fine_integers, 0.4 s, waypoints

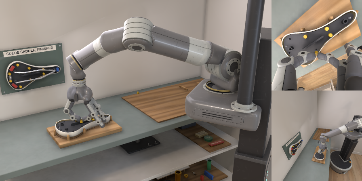R 647 168 80, 0 0 -100, -94 -35 0, 4, tips 0 -16 158, 30 98 176, 0 12 160, -30 102 174. Base. Camera -241 1350 803, 42 -83 -37, -89 -46 -1
64708,16790,8027,-25797,17926,4,404,0,-1576,15816,3035,9756,17557,0,1158,15999,-3034,10218,17385,0,0,0

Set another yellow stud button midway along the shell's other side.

64746,16622,6046,-25802,17931,11,0,0,-1015,15478,3034,9719,17575,0,246,15475,-3034,10801,16931,3,0,2
